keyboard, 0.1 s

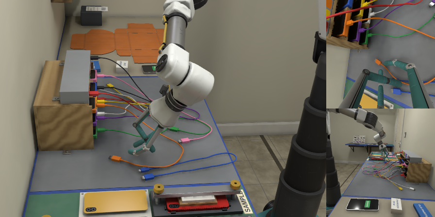R -55 689 969, -54 82 20, 77 57 -29, 47, tips 0 53 154, 16 9 199, -15 9 200. Base. Camera 1596, 3 50 86, 100 -5 0

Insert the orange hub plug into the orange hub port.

> a3 f2
